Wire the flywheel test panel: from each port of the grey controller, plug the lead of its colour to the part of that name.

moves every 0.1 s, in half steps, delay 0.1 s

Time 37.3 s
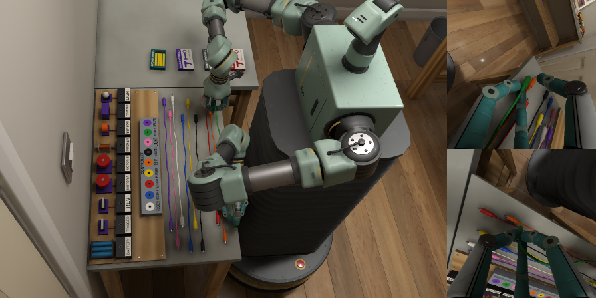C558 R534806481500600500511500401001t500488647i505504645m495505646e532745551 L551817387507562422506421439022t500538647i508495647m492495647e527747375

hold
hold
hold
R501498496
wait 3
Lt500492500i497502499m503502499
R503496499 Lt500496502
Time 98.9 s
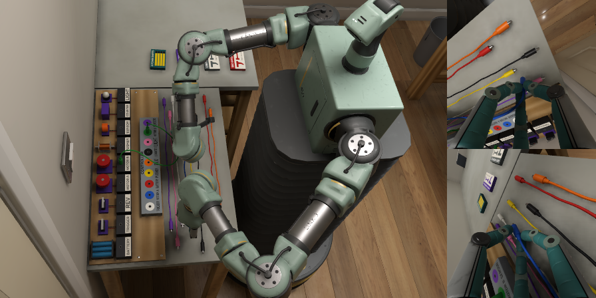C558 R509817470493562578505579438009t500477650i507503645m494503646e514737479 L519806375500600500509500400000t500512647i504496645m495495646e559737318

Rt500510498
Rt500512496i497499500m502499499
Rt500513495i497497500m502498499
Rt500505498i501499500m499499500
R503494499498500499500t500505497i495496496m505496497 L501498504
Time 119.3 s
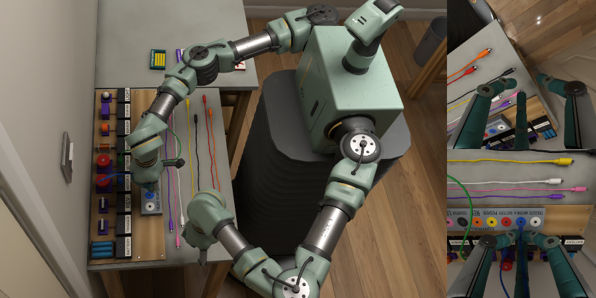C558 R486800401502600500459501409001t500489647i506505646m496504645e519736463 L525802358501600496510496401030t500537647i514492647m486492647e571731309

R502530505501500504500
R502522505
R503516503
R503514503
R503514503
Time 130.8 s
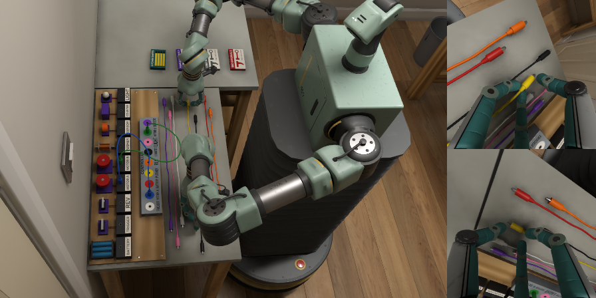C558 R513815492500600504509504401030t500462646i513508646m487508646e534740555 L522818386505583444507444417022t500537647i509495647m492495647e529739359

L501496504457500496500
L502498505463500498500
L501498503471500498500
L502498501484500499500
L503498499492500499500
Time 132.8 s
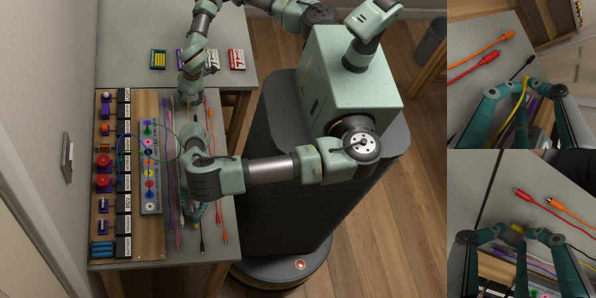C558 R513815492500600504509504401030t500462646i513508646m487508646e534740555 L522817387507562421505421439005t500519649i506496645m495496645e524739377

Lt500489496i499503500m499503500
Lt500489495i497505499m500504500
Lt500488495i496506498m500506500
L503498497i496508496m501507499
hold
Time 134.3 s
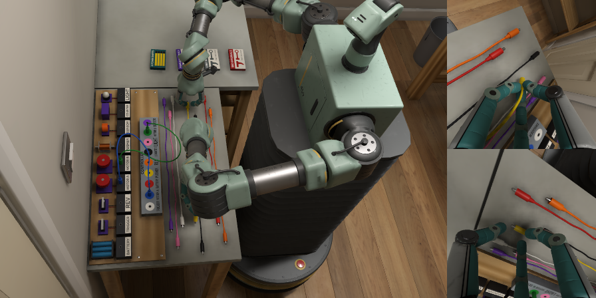C558 R513815492500600504509504401030t500462646i513508646m487508646e534740555 L521811391505583444507444417001t500511647i505494646m495496646e528734359

R503496491 L501482511547500504500
R502496488 L502484511547500504500
R502496488 L502484511547500504500
R502498488e489496488 L501486511547500505500
L501486511545500505500
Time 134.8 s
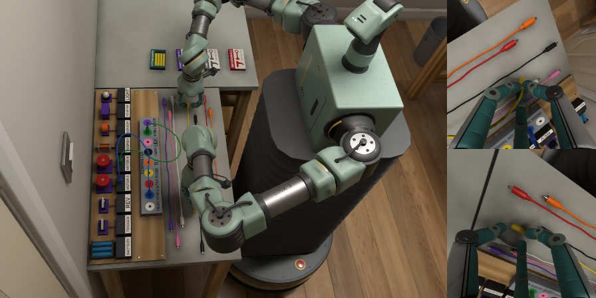C558 R513815490500600504509504401030t500462646i513508646m487508646e532740553 L521808394502597474508474404001t500511647i505494646m495496646e538738341

R502498494 L501488509539500505500
L502488507531500502500
L501492504520500503500
L501494503512500502500
hold
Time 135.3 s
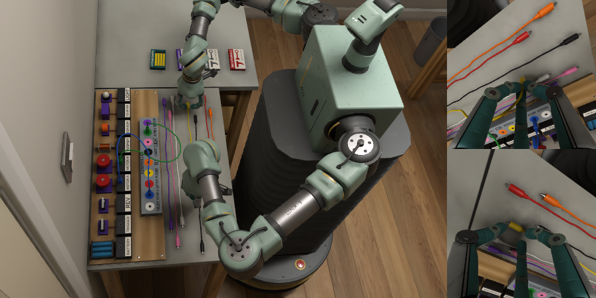C558 R513815489500600504509504401030t500462646i513508646m487508646e532740552 L521806397500600499509499400001t500511647i505494646m495496646e546743331

hold
hold
hold
R503504499500498500500
R503510497
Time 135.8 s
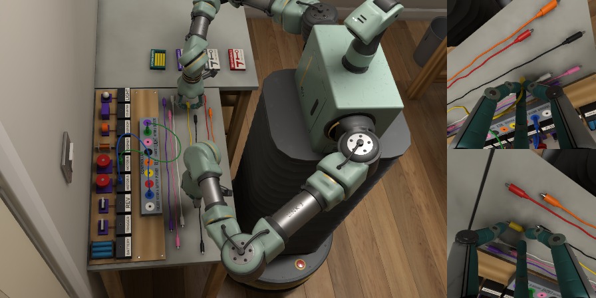C558 R513815489500600504509504401030t500462646i513508646m487508646e532740552 L521806397500600500509500400001t500511647i505494646m495496646e546743331

R503518497
R503520499
R503520499
R502516501
R502510501
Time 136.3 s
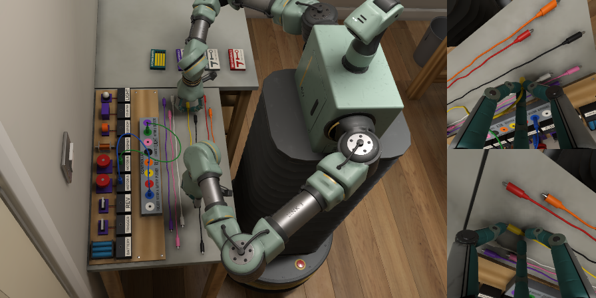C558 R513819488500600504510504401030t500462646i513508646m487508646e532743551 L521806397500600500509500400001t500511647i505494646m495496646e546743331

R502506501
hold
Rt500501500
Rt500501500
hold
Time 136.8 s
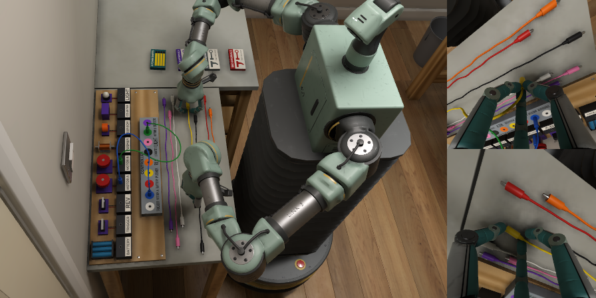C558 R513821489500600505510505401030t500462646i513508646m487508646e532743551 L521806397500600500509500400001t500511647i505494646m495496646e546743331

hold
R502498501
R501498503
hold
hold
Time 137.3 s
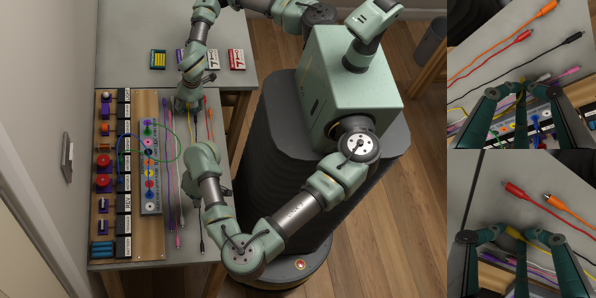C558 R513821489500600505510505401030t500462646i513508646m487508646e532743551 L521806397500600500509500400001t500511647i505494646m495496646e546743331

hold
R502498501
hold
hold
Ri497498500m503498500
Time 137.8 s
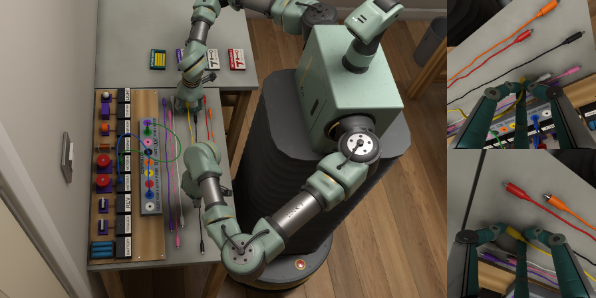C558 R513821489500600504510504401029t500462646i513508646m487508646e532743552 L521806397500600500509500400001t500511647i505494646m495496646e546743331

hold
Ri497498500m503498500
Ri497498500m503498500
hold
hold
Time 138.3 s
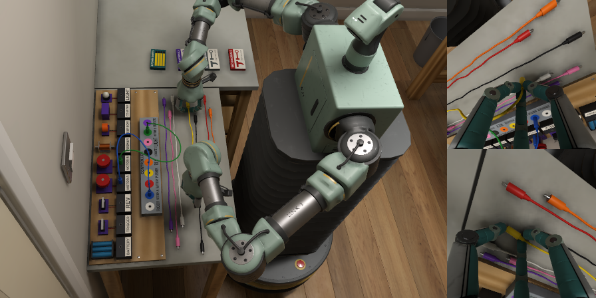C558 R513821489500600504510504401024t500462646i509506647m490506647e532743552 L521806397500600500509500400001t500511647i505494646m495496646e546743331

Rm502498499
Ri498498500m503498499
Ri497498499m503497498
Ri496498499m504497498
hold
Ri496499498m504499498
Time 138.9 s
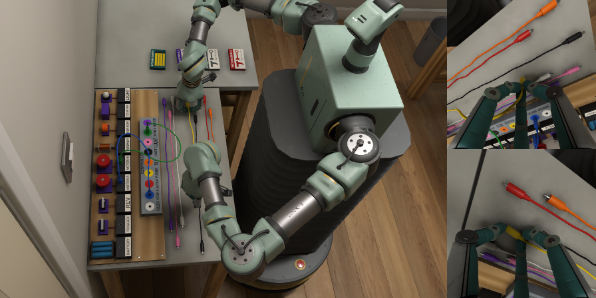C558 R513821489500600504510504401022t500462647i509504647m491504647e532743552 L521806397500600500509500400001t500511647i505494646m495496646e546743331

hold
hold
L503498491
L505498480
R503498499502498501500 L505498472
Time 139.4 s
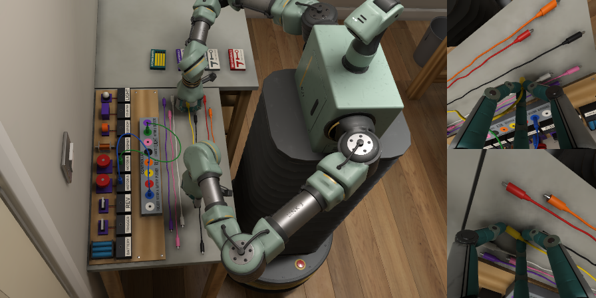C558 R513821489500600504510504401022t500462647i508504647m492504646e532743552 L521806396500600500509500400001t500511647i505494646m495496646e547743330

R503498499504498499500 L505498472
R503494497515500501500 L505498480
R501492496525500502500
R502488494534500505500i500501500m500501501
R502488494540500505500i500502500
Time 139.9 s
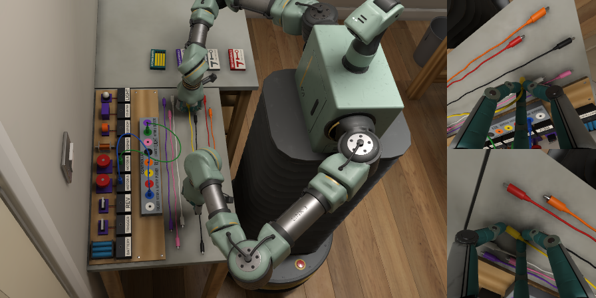C558 R514820489499599514510514402022t500462647i508504647m492504646e527741545 L521806392500600500509500400001t500511647i505494646m495496646e550742327

R503490492542500506500m500502501
R503492492545500505500m501501500
R502494494545500505500i499500499m502500499
R502494494545500505500i498499498m501499498 L502496501
R502496494545500505500i498498498
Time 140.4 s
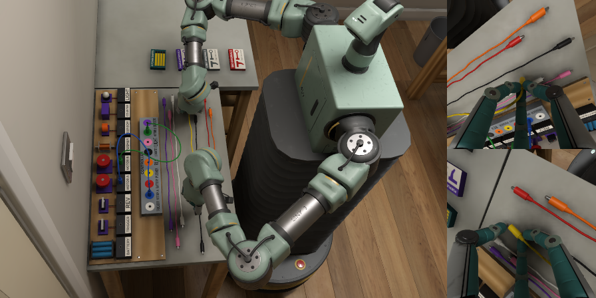C558 R513819488496589546509546412023t500463647i509506647m491506647e517737523 L521807392500600500509500400001t500511647i505494646m495496646e550742327

R504496495543500504500i498498499m501498498
R504498495543500504500m500498499
R504496495542500506500i500500501m500500501
R503498497532500505500
Ri501501501
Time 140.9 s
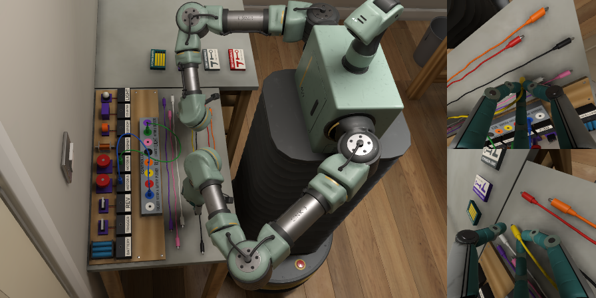C558 R514818488493567574507574433022t500463647i508505646m491505647e513737501 L521806391500600500509500400001t500511647i505494646m495496646e550742327

hold
R501498503
hold
R501498503502500501500
R502498501506500502500
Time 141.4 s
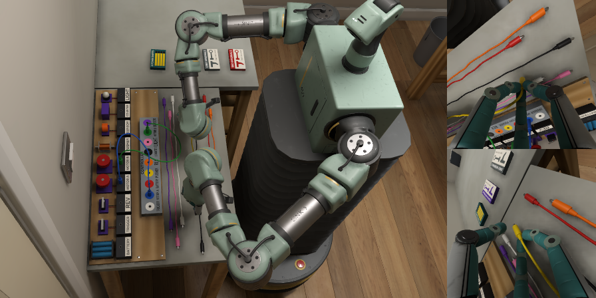C558 R514818488493565575507576435022t500463647i508505647m491505647e513737499 L521806392500600500509500400001t500511647i505494646m495496646e550742327

R502496501508500501500 L501496503
R502496501506500500500
R501496503504500501500
R501498503
L501498503
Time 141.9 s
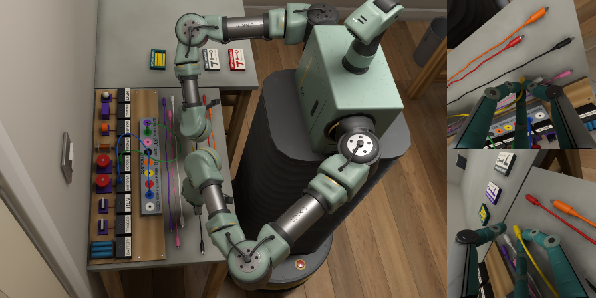C558 R513817488492562578506579439022t500463647i508505647m491505647e513737497 L521806392500600500509500400001t500511647i505494646m495496646e549742327

hold
hold
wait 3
R503498503 L502496505
hold
R502500505
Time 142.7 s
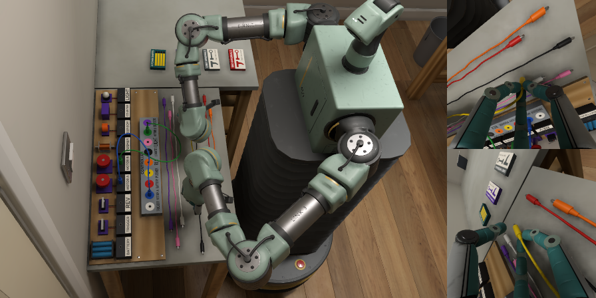C558 R514817488492562578506579439022t500463647i508505647m491505647e513737497 L521806392500600500509500400001t500511647i505494646m495496646e549742328

hold
R501498503
hold
hold
Rt500504503i497498499m503498499
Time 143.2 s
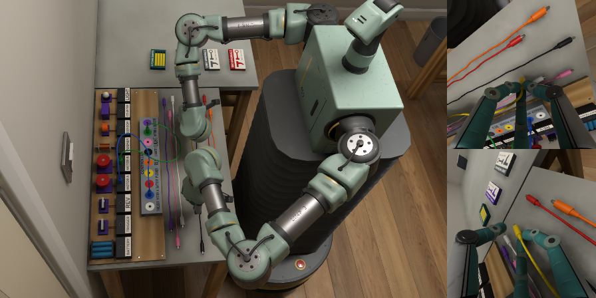C558 R514817488492562578506579439022t500463647i508505647m491505647e513737497 L521806392500600500509500400001t500511647i505494646m495496646e549742328

hold
Rt500504502
Rt500505501i498499499m502499499
Rt500506501
Rt500507500
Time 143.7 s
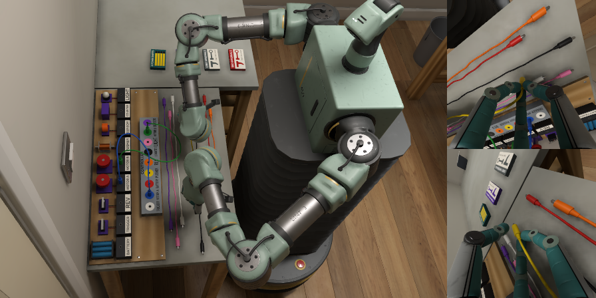C558 R513817488492562578506579439014t500469650i506503646m494503646e513737497 L521806392500600500509500400001t500511647i505494646m495496646e549742328

Rt500508499
Rt500509499
Rt500508499
Rt500508499
Rt500509498
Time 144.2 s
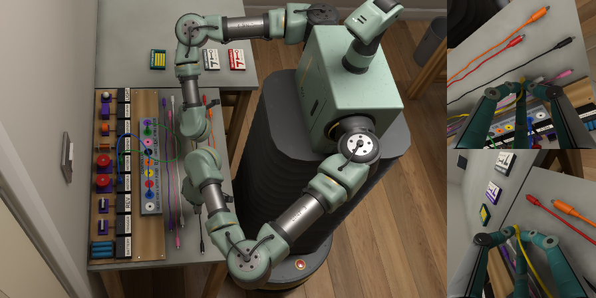C558 R513817488492562578506579439006t500480649i505504646m494503646e513737497 L521806392500600500509500400001t500511647i505494646m495496646e549742328

Rt500510497
Rt500512495i500497499m501498498
Rt500509497i502499501m498499501
R502494501496500499500t500510496i495495497m505495497 L501498504
R503488497492500499500t500514494i489491493m511491493 L501498509
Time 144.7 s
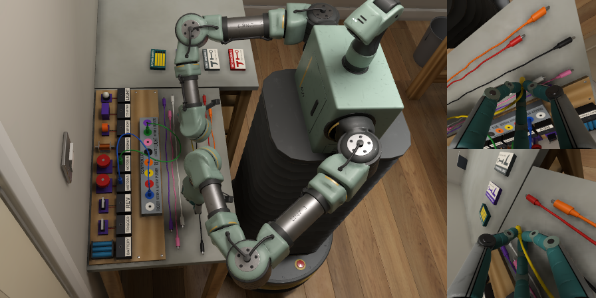C558 R514817488492562578506579438005t500486649i506506646m494506646e513737497 L521806392500600500509500400001t500511647i505494646m495496646e549742328

R503480492484502499500t500517491i484488488m516488488 L500496517
R503470486473502497500i485489489m515489489 L500496523
R503466484463500496500i486490490 L498496529
R504466482457500496500t500518491 L498498531
R503472484455500495500 L498498529
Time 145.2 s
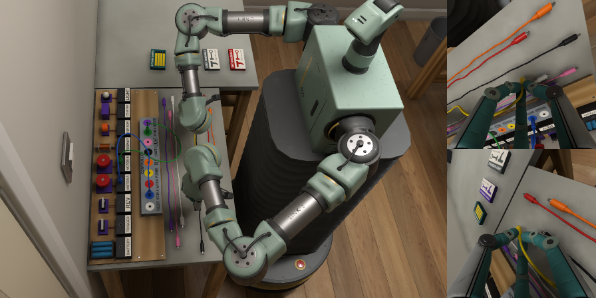C558 R514813485494575566507566426003t500486648i504505645m495505645e513733509 L521806396500600500509500400001t500511647i505494646m495496646e546743331

R503476486453500495500 L501498522
R504482489453500495500 L502496513
R504484489453500495500
R504484489453500495500
R504484489453500496500 L502498501
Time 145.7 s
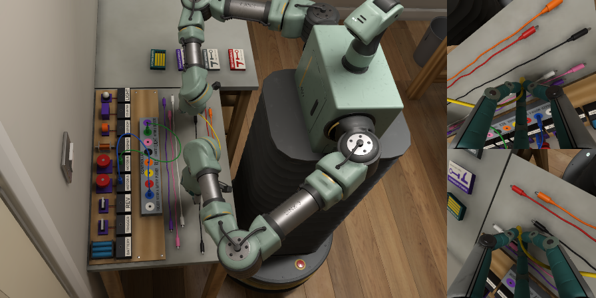C558 R514809481497593536509536407003t500486648i504505645m495505645e518735529 L520806400500600500509500400001t500511647i505494646m495496646e544743333

R503484491455500495500
R503486491459500497500
R501488492465500497500
R503492492475500498500
R501494496485500499500
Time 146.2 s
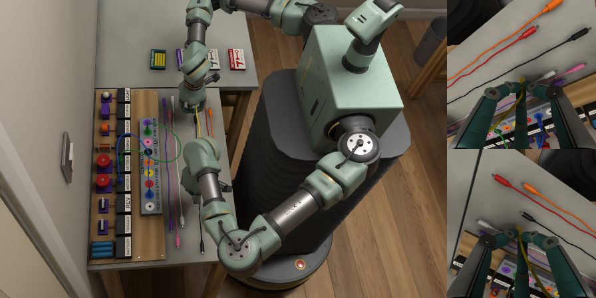C558 R515807477500600503510503401003t500486648i504505645m495505645e526739544 L520806400500600500509500400001t500511647i505494646m495496646e544743333

hold
R503498499496500499500
hold
hold
hold
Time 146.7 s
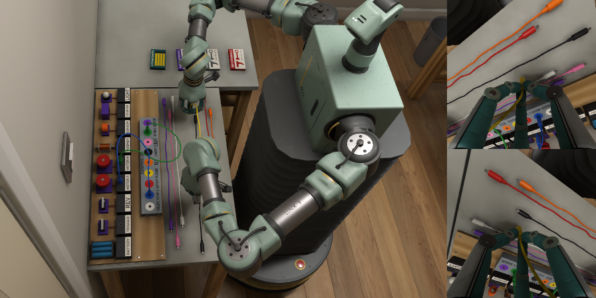C558 R515806477501600500510499401003t500486648i504505645m495505645e528740546 L520806400500600500509500400001t500511647i505494646m495496646e544743334

hold
hold
R503496499
R501496498 L503498499
hold
hold
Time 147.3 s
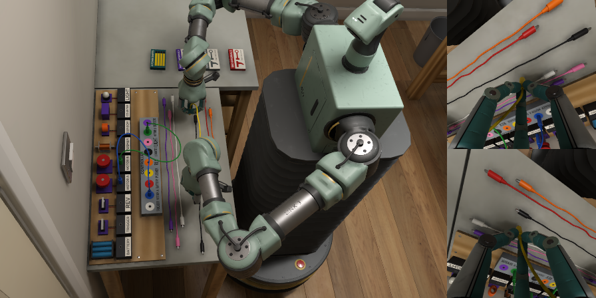C558 R514806477501600500510499401003t500486648i504505645m495505645e527740546 L520806400500600500509500400001t500511647i505494646m495496646e544743333

hold
Rt500520489i483488487m517488487
Rt500527483i476483478m525483478
Rt500528482i475483477m526483477
Rt500528482
Ri475482477
hold
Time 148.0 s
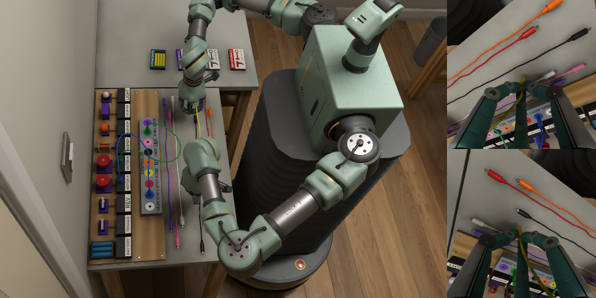C558 R514806477501600500510499401002t500487648i504505645m496505645e527740546 L521806400500600500509500400001t500511647i505494646m495496646e545743333

hold
Rt500525485i478484481m523484481
Rt500523487i480486484m521486484
Rt500521488i482487485m519487485
Rt500520489i483487487m518487487
Rt500519490i484488488m517488488
Ri485488488m516488488
Rt500518490i485488489
R503496499i486489489m515489489 L502496501
R499486497502498501500t500518491 L501488504500496500500
R492470493500492500500i486489490 L501476511500492500500
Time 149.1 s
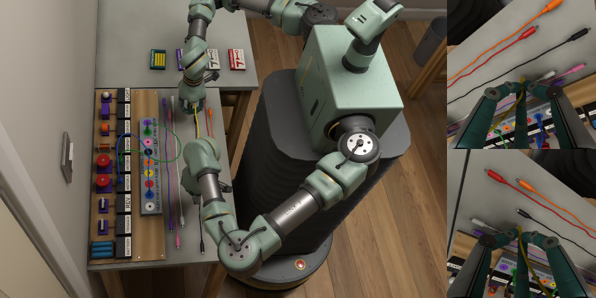C558 R514805476501600500511500401002t500486648i504505645m495505646e527740545 L520805400500600500510500400001t500511647i505494646m495496646e544743334

R483446488500484500500 L500458519501484498500
R474422483500476500500 L498442529501476498500
R465400478501468498500 L495422539501468496500
R460388476501464498500 L493410544503462497500
R457382472499462497500 L495404547503460497500
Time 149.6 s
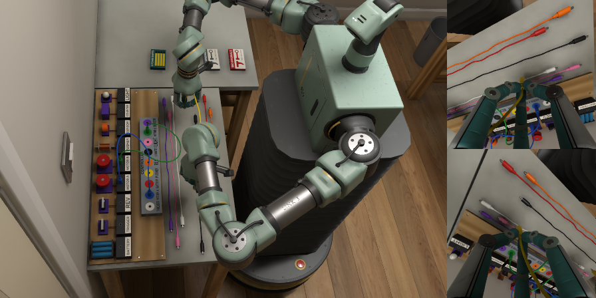C558 R508789473501600500529500404002t500486648i504505646m495505646e523728541 L519793406501600501528501404001t500511647i505494646m495496646e539738339

R457380471499460497500 L496404547501458496500
R457380471499460497500 L496414547501460496500
R457384472501460498500 L496432547501464496500
R455396472501460498500 L495468547501472496500
R455412472499460497500 L495504547501480496500
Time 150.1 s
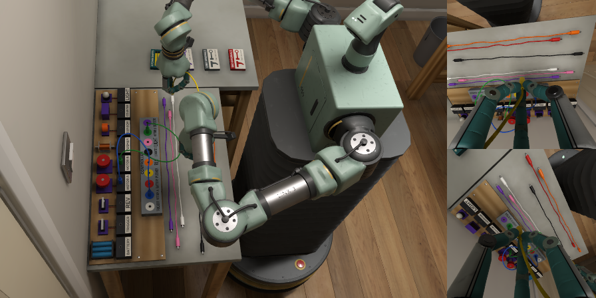C558 R498764467503600501556499417002t500486648i504505646m495505646e519708532 L518776417504600503554501416001t500511647i505494646m495496646e532731348

R453438469498458499500 L496538543501488498500
R452460469498456499500 L497558539
R452480469497456501500 L498556529
R452492469499456504500 L500540519
R452496469498456506500 L501520509
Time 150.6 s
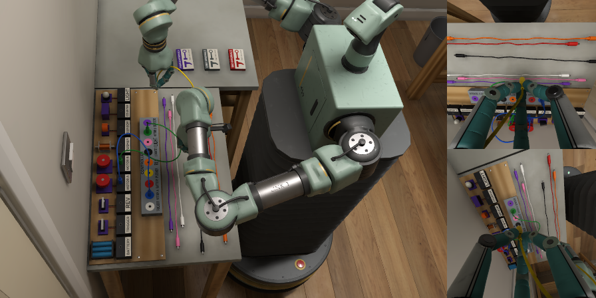C558 R486755460504600500580497440002t500486648i504505646m495505646e517700522 L517786425505600503559500419001t500511647i505494646m495496646e530739356

R452498469500456506500
R452498469499456508500
R453498469499456508500
R453498469499456508500
R452496469500454506500
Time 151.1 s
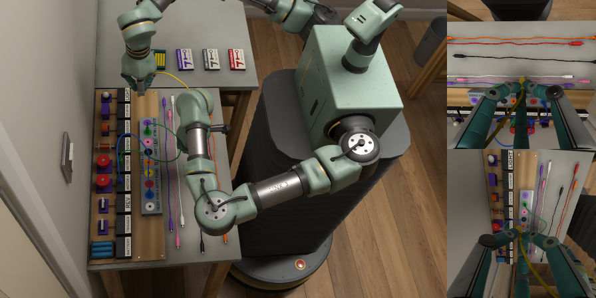C558 R475755453499600500596501471002t500486648i504505646m495505646e515699511 L517788425504600504559500419001t500511647i505494646m495496646e530739356

R452496469500454506500
R452498469500456506500
R457508472501460504500
R464522477501466503500
R474546483500476500500
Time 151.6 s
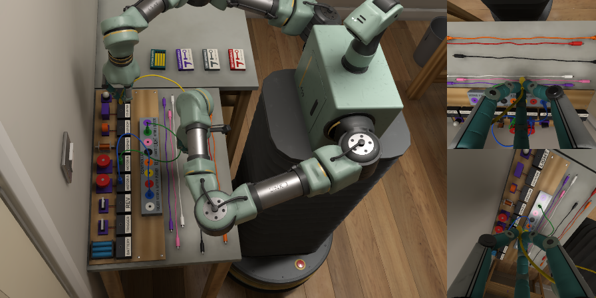C558 R463758446496600500600504505002t500486648i504505646m495505646e514700499 L517788425504600504559500419001t500511647i505494646m495496646e530739356

R484568490501484496500
R495588496501492492500
R498598499501496490500
R502604501501500490500
R502604501501500490500
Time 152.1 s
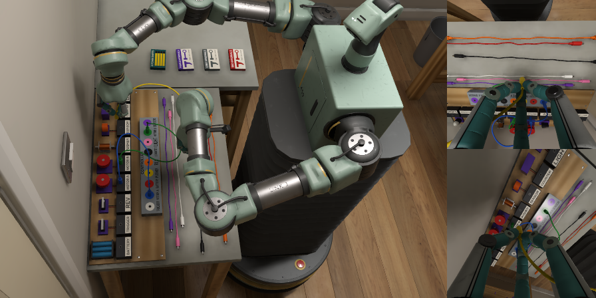C558 R461778445503600501599497510002t500486648i504505646m495505646e512712493 L517788425504600504559500419001t500511647i505494646m495496646e530739356

R504600501501500492500
R504590499501500492500
R504572501500500494500
R504550501500500494500
R503526503
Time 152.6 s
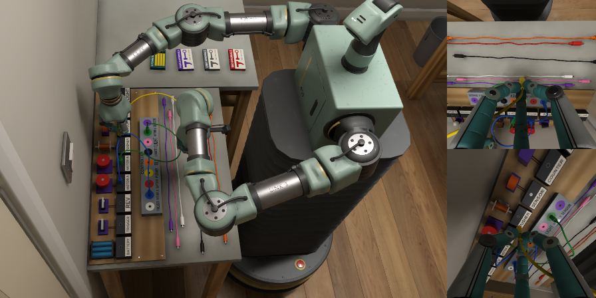C558 R461795445509600501599491510002t500486648i504505646m495505646e512725487 L517788425504600504559500419001t500511647i505494646m495496646e530739356

R504510501
hold
R506498502
hold
hold
